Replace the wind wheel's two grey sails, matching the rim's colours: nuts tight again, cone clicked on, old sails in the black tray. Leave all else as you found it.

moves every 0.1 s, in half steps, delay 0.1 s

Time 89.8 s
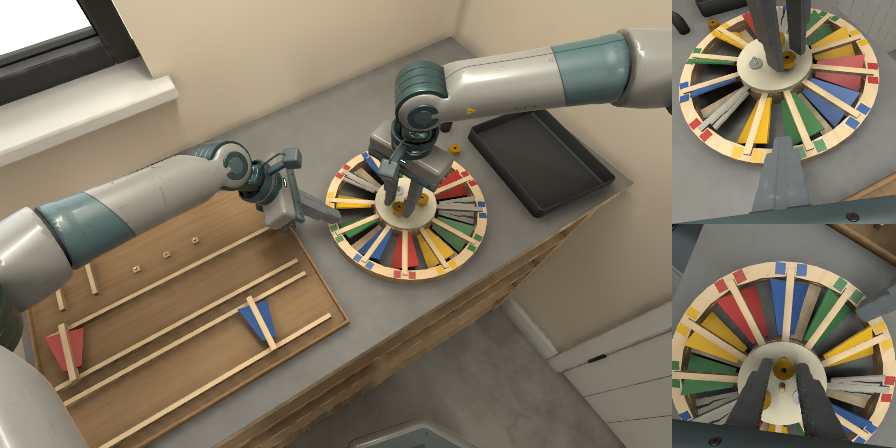C558 R525656355500600500430500571032e608572342 L494661353560579514523500403000e408580277

R501504497500594500500
R502508499
hold
R500504500500502500468
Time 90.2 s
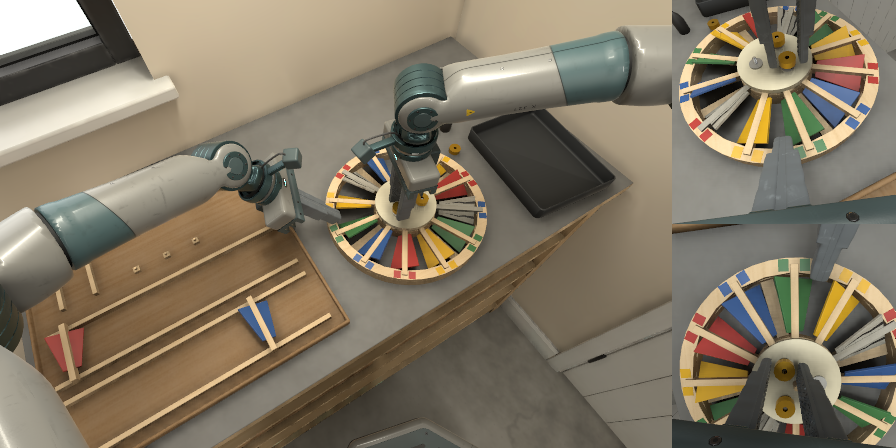C558 R525657355500600500475500597032e607570342 L494661353560579514523500403000e408580277

hold
hold
hold
R501500497500492500500
R501500497500452500500
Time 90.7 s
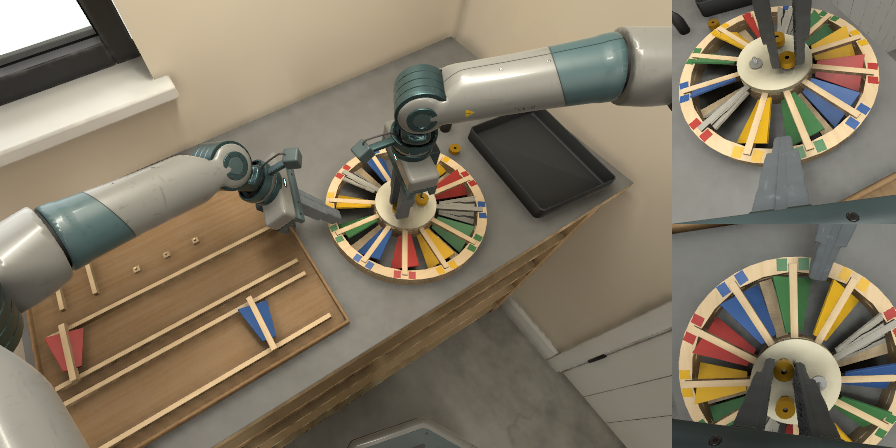C558 R525657355500600500475500597024e607570342 L494661353560579514523500403000e408580277

R501500497500406500500
R501500497500374500500e499514503
R502500499500362500500
R500500500500360500500
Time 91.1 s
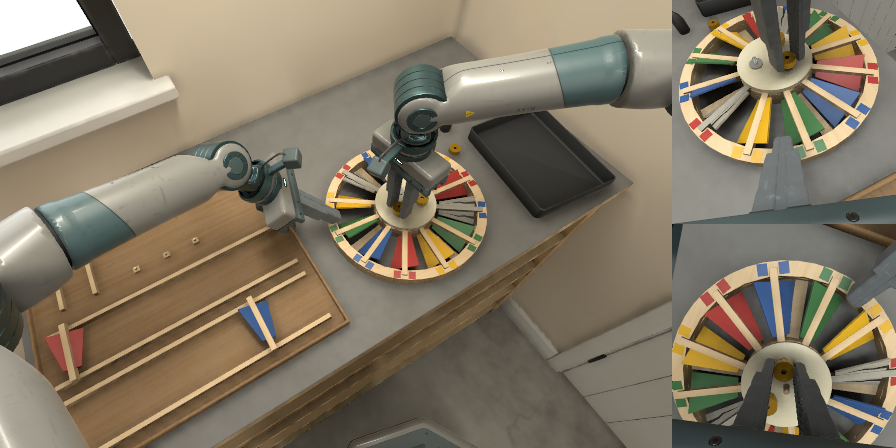C558 R525657355500600500428500569024e607572342 L494661353560579514523500403000e408580277

R500500500500360500500
R500500500500360500500
R500500500500360500500e496512502
R500500500500360500500
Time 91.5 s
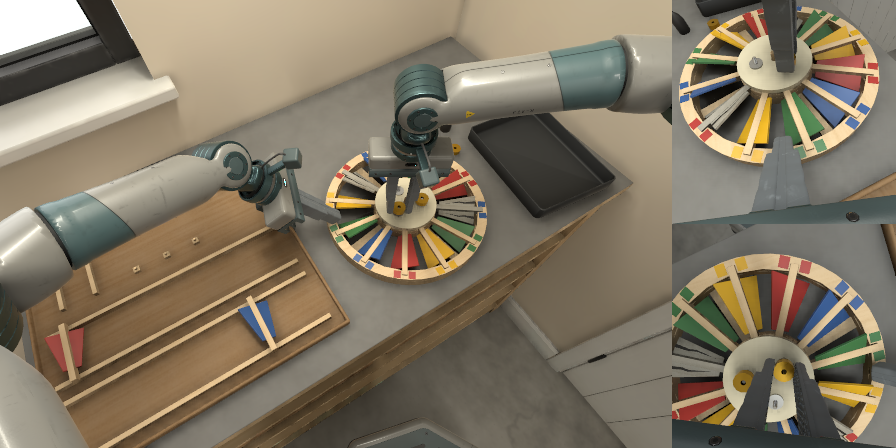C558 R525657355500600500402500481024e608575343 L494661353560579514523500403000e408580277

R499500498500360500500
R499500498500360500500
R499500498500358500500
R499500498500358500500e498508501
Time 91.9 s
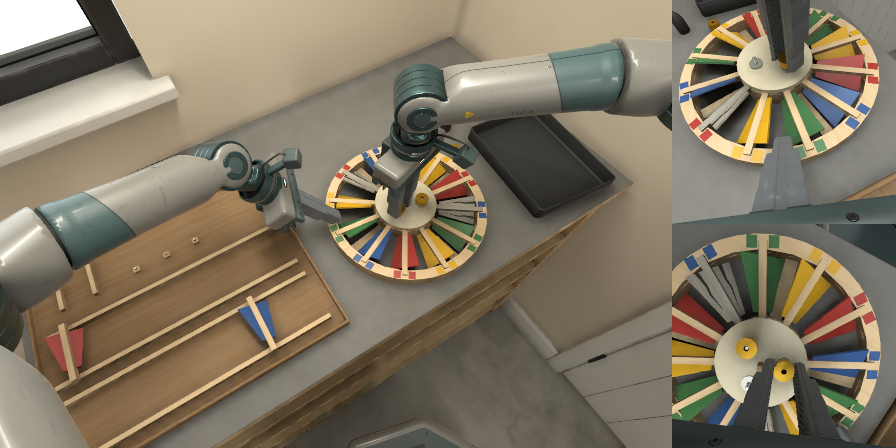C558 R525657355500600500450500413024e608577343 L494661353560579514523500403000e408580277

R499500498500360500500
R499500498500360500500
R499500498500360500500
R502500499500360500500
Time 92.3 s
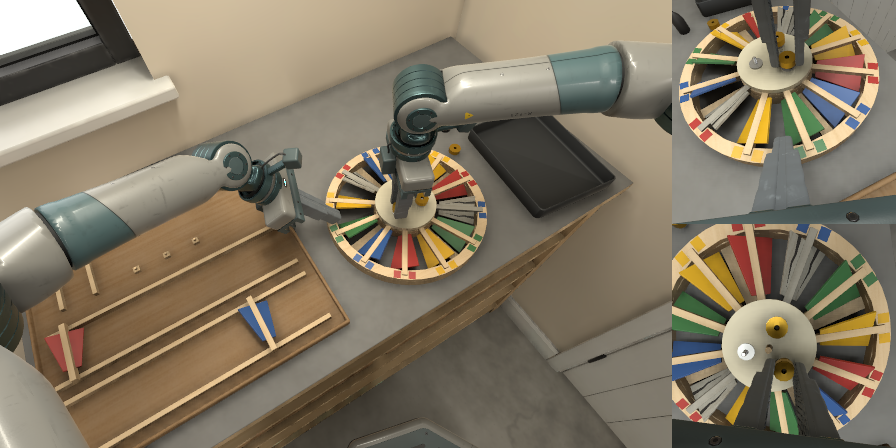C558 R525657355500600500533500406023e608578343 L494661353560579514523500403000e408580277

R502500499500360500500e503510501
R502500499500360500500
R502500499500360500500
R500500500500360500500
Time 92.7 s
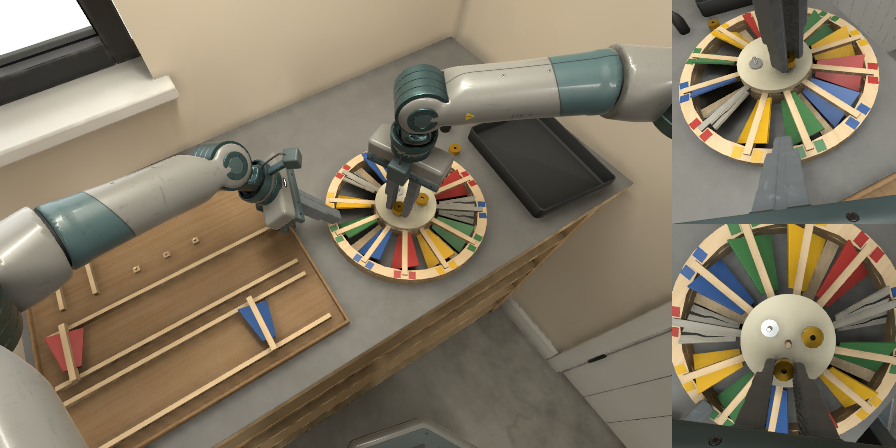C558 R525657355500600500589500454023e608579343 L494661353560579514523500403000e408580277

R500500500500366500500
R500500500500406500500
R500500500500452500500
hold
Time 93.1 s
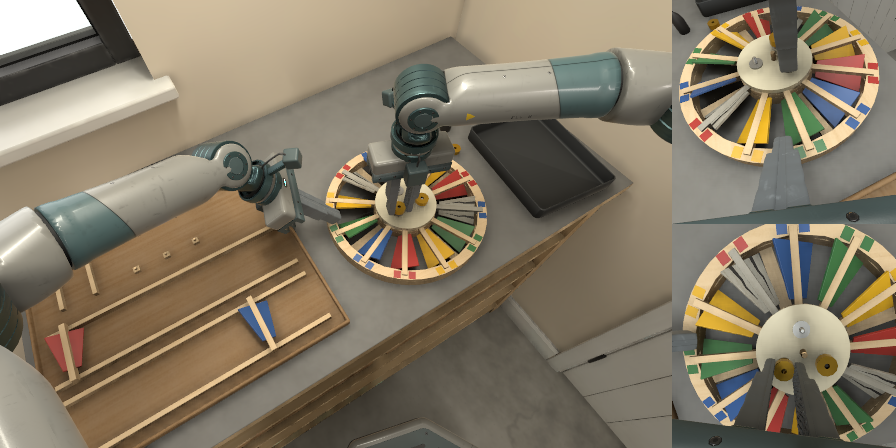C558 R525657355500600500597500522023e609581343 L494661353560579514523500403000e408580277

hold
hold
R500500500500500500510
R500500500500500500509
hold
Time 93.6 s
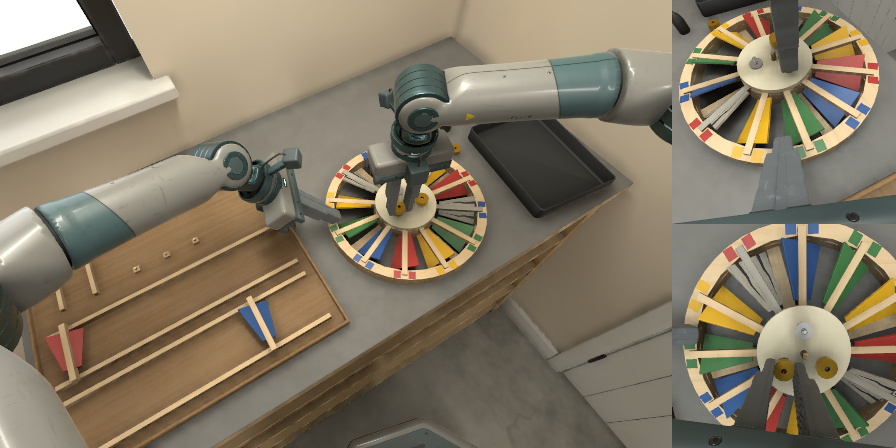C558 R525657355500600500597500525032e609581343 L494661353560579514523500403000e408580277

hold
hold
R501494497
R502490499500508500500e496492500
R502490499500544500500e497488499
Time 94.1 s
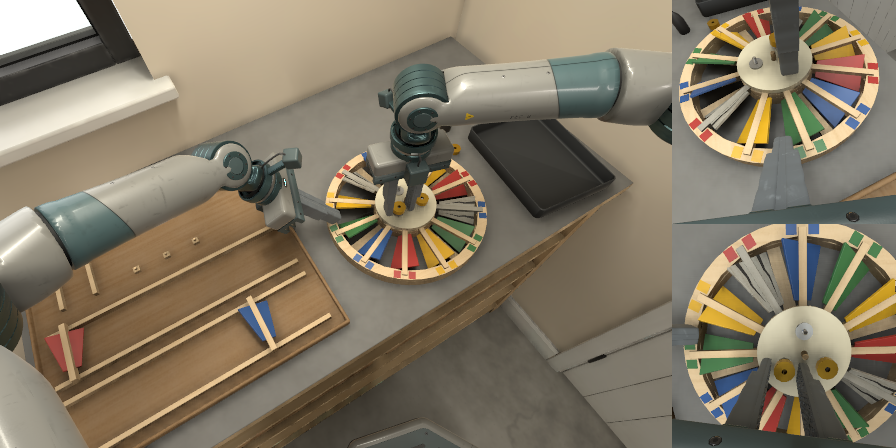C558 R525657355500600500597500525032e609581343 L494661353560579514523500403000e408580277

R502494499500586500500e496492500
R499498498500616500500
R499500498500626500500
R499500498500628500500
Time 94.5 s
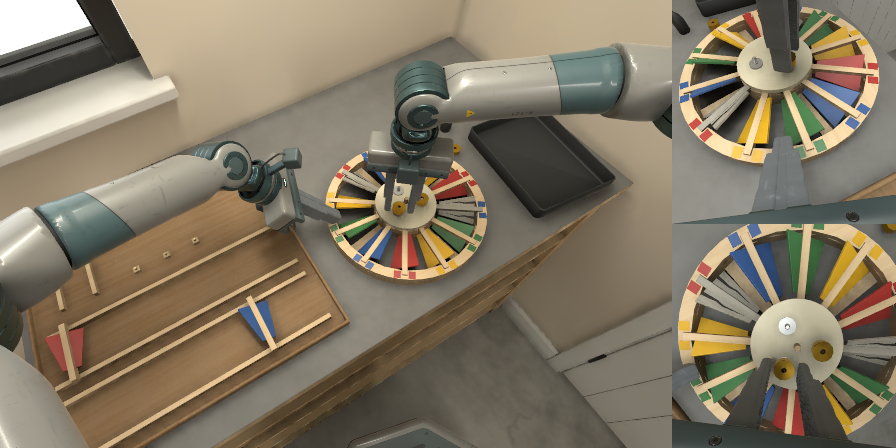C558 R525656355500600500597500474032e608579343 L494661353560579514523500403000e408580277

R502498499500628500500e496494500
R502498499501628502500
R502498499501628502500
R502500499500628500500e496494500
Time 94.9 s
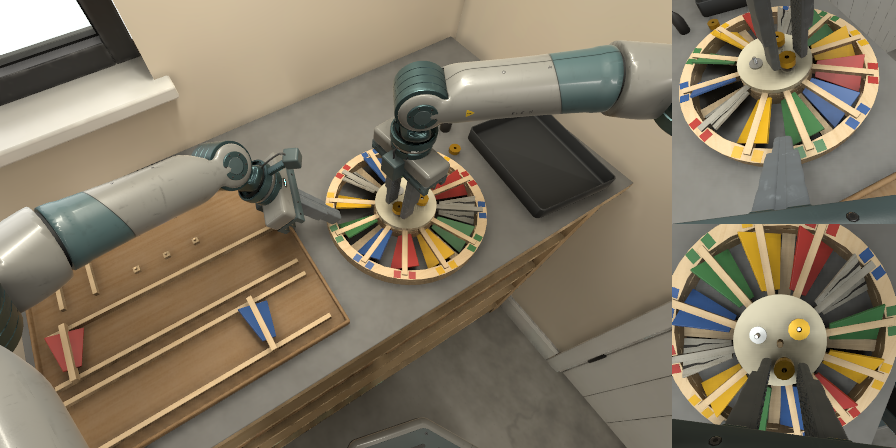C558 R525656355500600500551500414032e608578343 L494661353560579514523500403000e408580277

R502498499500628500500
R499498498500628500500
R499498498500628500500
R499500498500628500500e497490499
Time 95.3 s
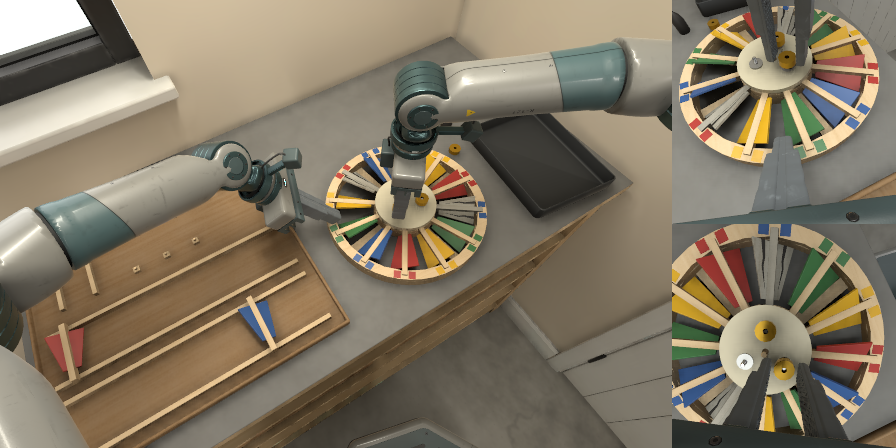C558 R525656355500600500466500406032e608576343 L494661353560579514523500403000e408580277

R502500499500628500500
R502498499500628500500
R502498499500622500500
R500502500500586500500
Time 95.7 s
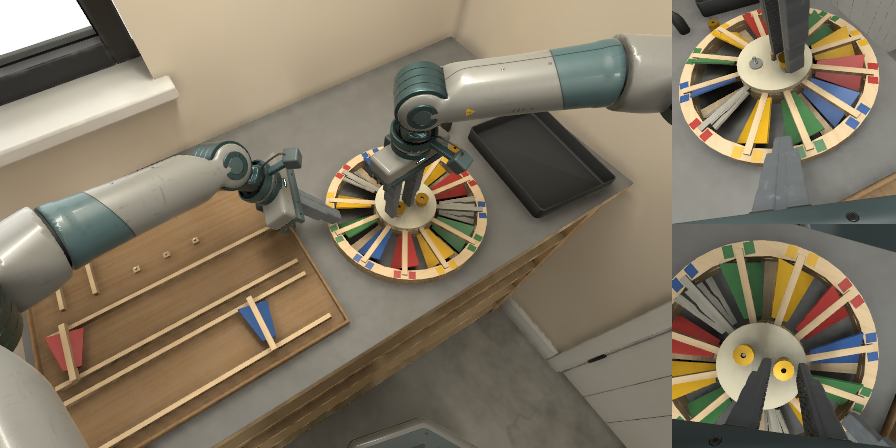C558 R525656355500600500414500449032e608574343 L494661353560579514523500403000e408580277

R502506499
R501506497
R501504497500502500468
hold
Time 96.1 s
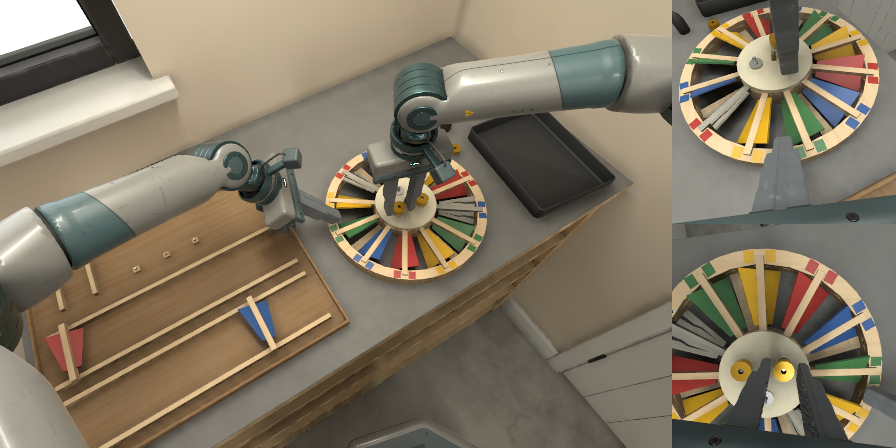C558 R525657355500600500403500475032e608574343 L494661353560579514523500403000e408580277

hold
hold
R500500500501492502500
R500498500501456502500
R500498500500414500500e500502500
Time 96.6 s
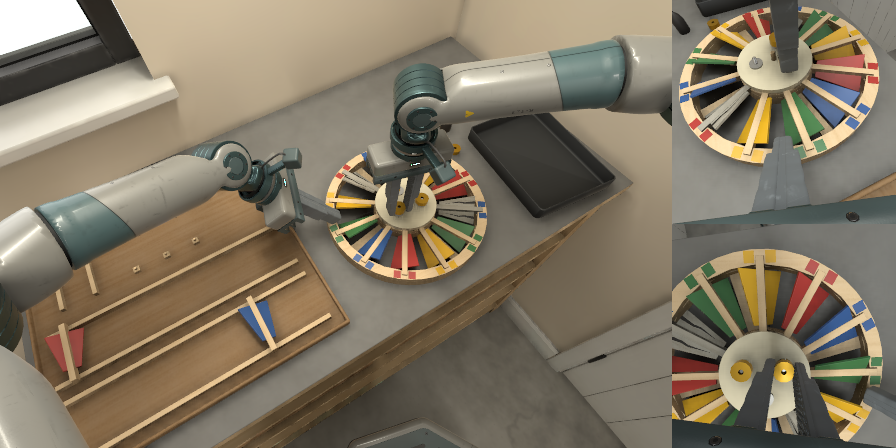C558 R525657355500600500403500474023e608575343 L494661353560579514523500403000e408580277

R500498500500386500500
R500498500500376500500
R500498500501372502500
R500498500501372502500
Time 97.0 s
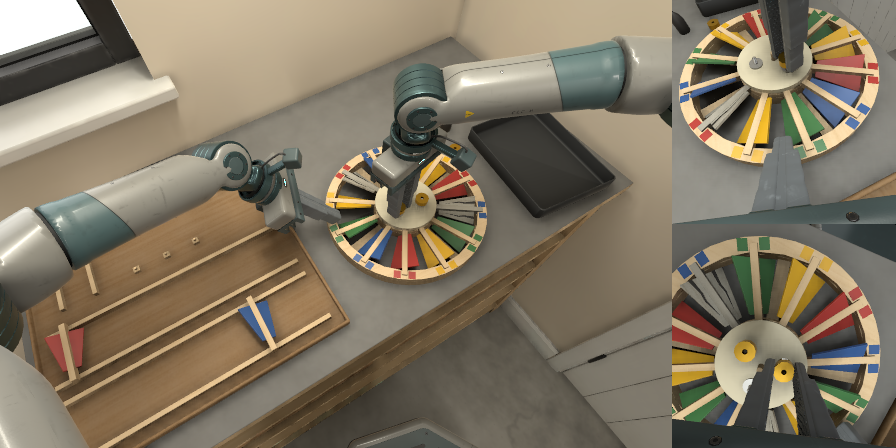C558 R525657355500600500434500425023e608575343 L494661353560579514523500403000e408580277

R499498498501372502500
R499498498500372500500e498508501
R499498498500370500500
R499498498500370500500
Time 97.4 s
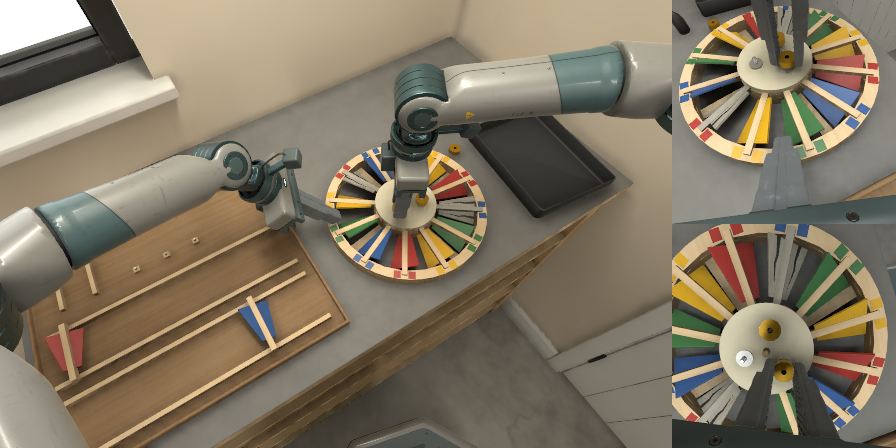C558 R525657355500600500507500400023e608577343 L494661353560579514523500403000e408580277

R499500498500372500500
R499500498500372500500e498508501
R501500497500372500500
R501498497500372500500
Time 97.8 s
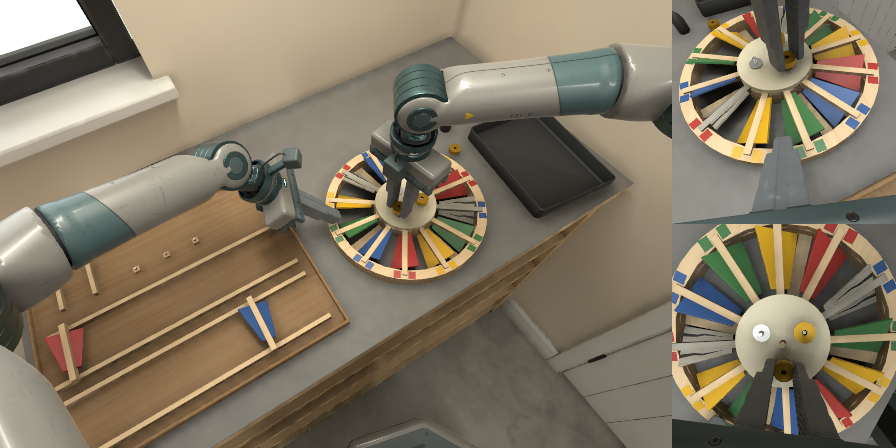C558 R525657355500600500575500434023e608579343 L494661353560579514523500403000e408580277

R501498497500372500500
R501498497500378500500
R499494498500414500500
R501490497
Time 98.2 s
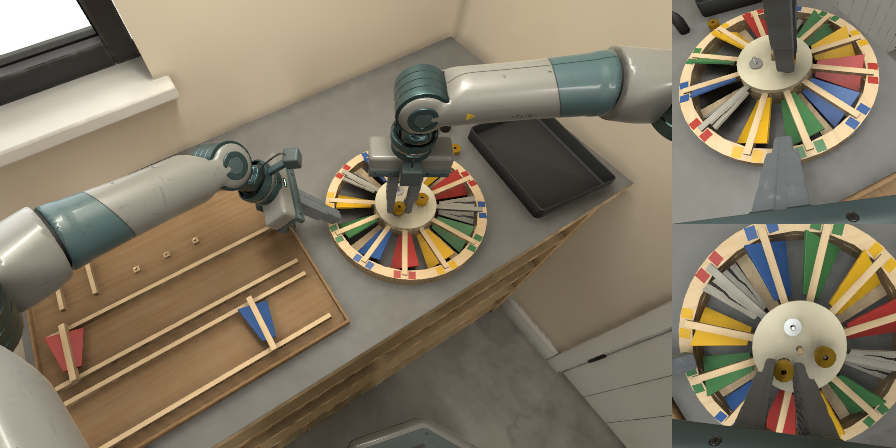C558 R525657355500600501600500506023e609580343 L494661353560579514523500403000e408580277

hold
hold
hold
R500488500
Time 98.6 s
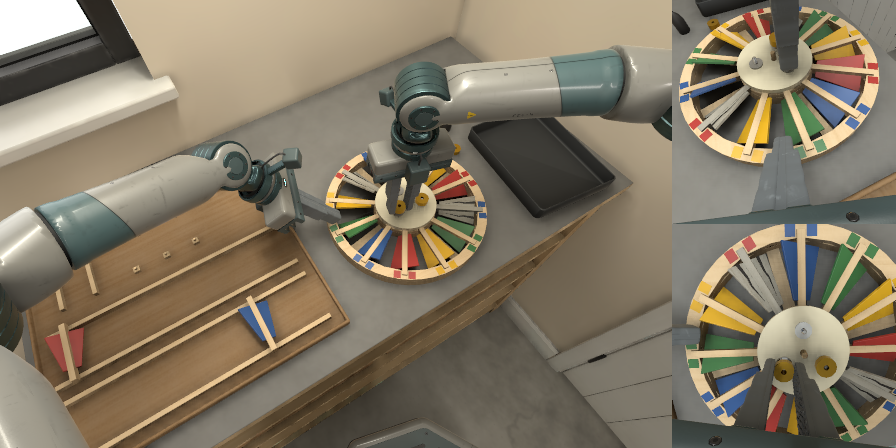C558 R525656355500600501597500525023e609580343 L494661353560579514523500403000e408580277

R503478501498502501500
R505464511498514501500e499478498
R514460527500534500500
R524468555500568500500
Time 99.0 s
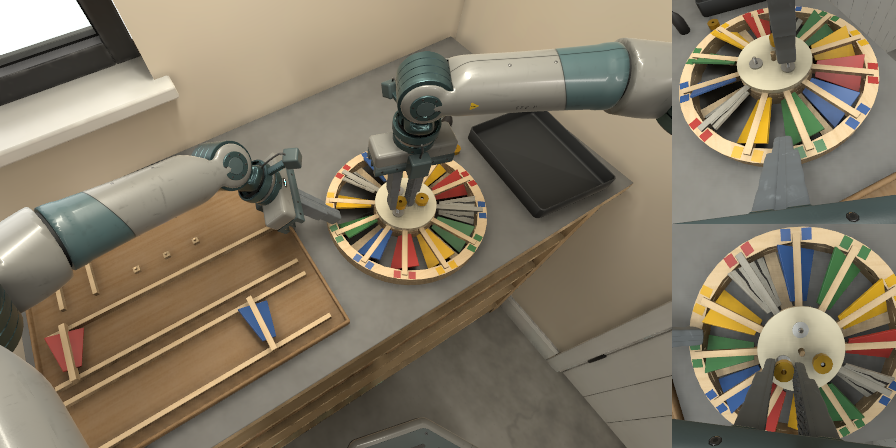C558 R525652356499600500598501520023e609578343 L494661353560579514523500403000e408580277

R537482580500598500500
R544494597500618500500
R546498602500626500500
R544500603502628499500e494498501
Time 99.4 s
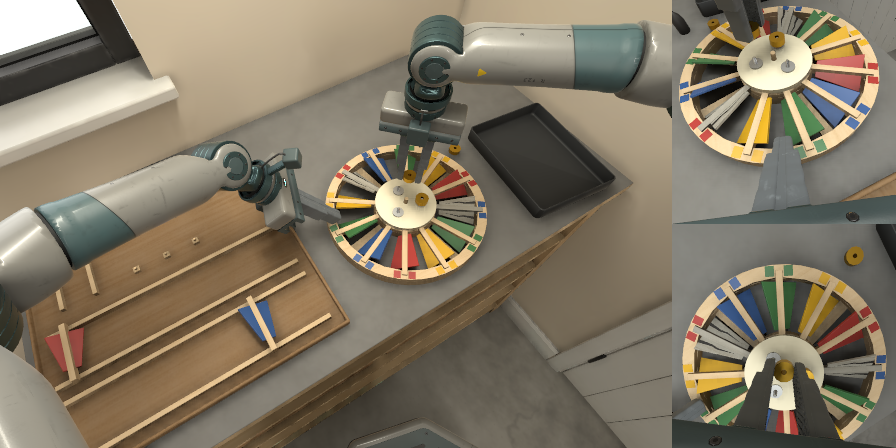C558 R531649370500600499593500462023e611576343 L494661353560579514523500403000e408580277

R544500603502628499500
R545498605502628499500
R545498605502628499500
R545500605502628499500
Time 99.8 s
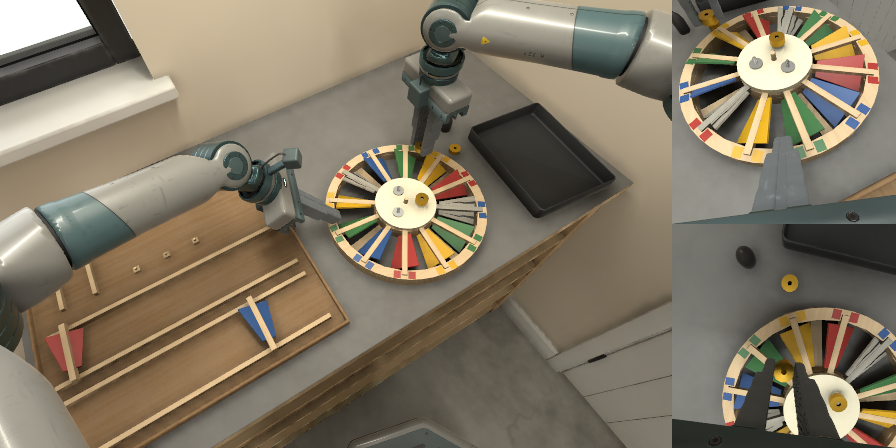C558 R539649389500600499538499408023e611575343 L494661353560579514523500403000e408580277

R543508599502624499500
R538530584502604499500
R530554563502580499500
R518572536504546498500
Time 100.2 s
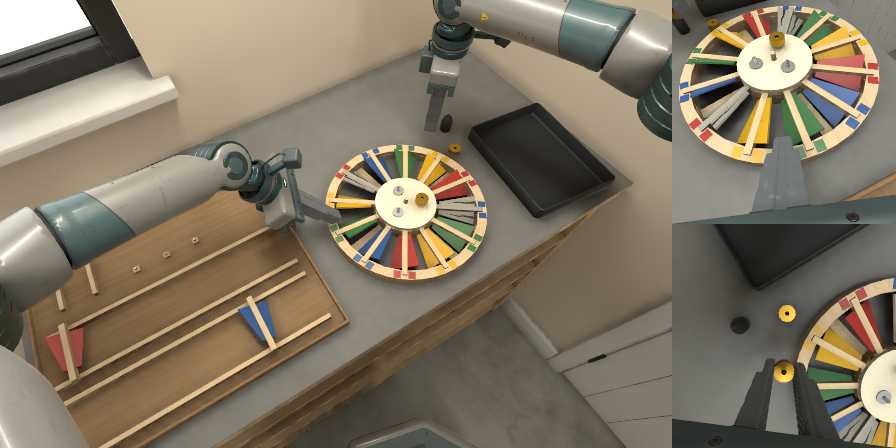C558 R546652406500600499469499405023e604578343 L494661353560579514523500403000e408580277

R506578515
R501570502
R499558498
R501534497501500502500
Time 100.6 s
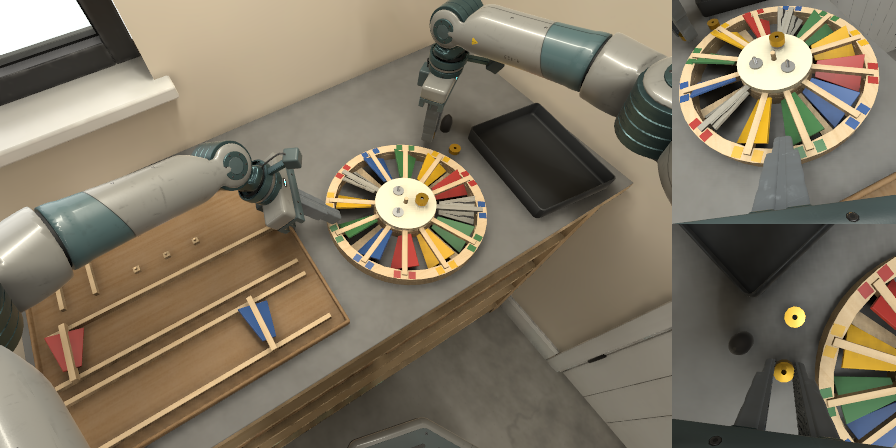C558 R547665409500600500455500410023e602586344 L494661353560579514523500403000e408580277

hold
hold
hold
R501500497499500498513
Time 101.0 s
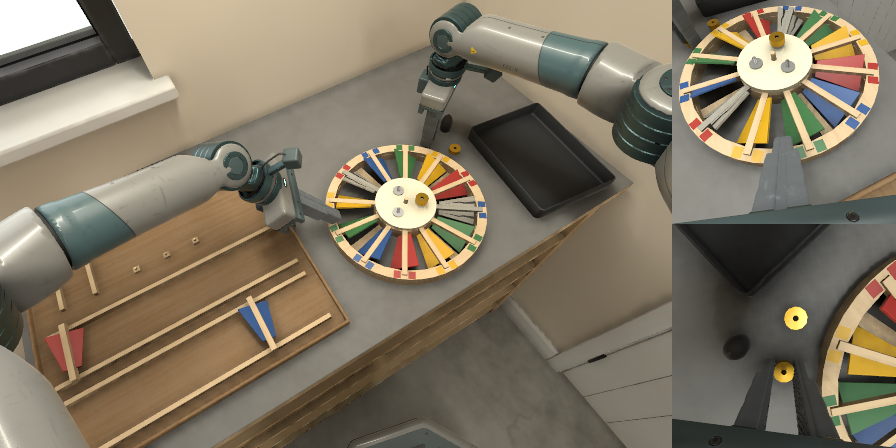C558 R547668409499600501455500411023e602588344 L494661353560579514523500403000e408580277

hold
R499500498500500500500
hold
R499486498
R501462497
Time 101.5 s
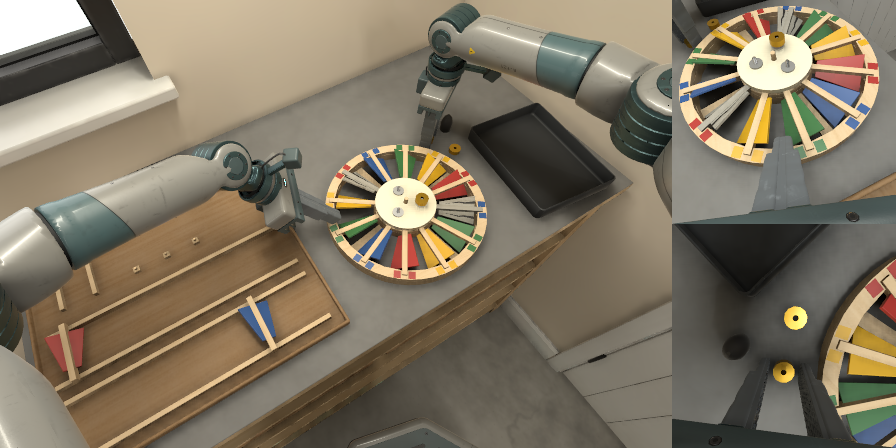C558 R547668409500600500455500411036e601588344 L494661353560579514523500403000e408580277

R500436496500506500500
R500418489500514500500
R496424471500536500500e513454499
R489444450500562500500e526454495
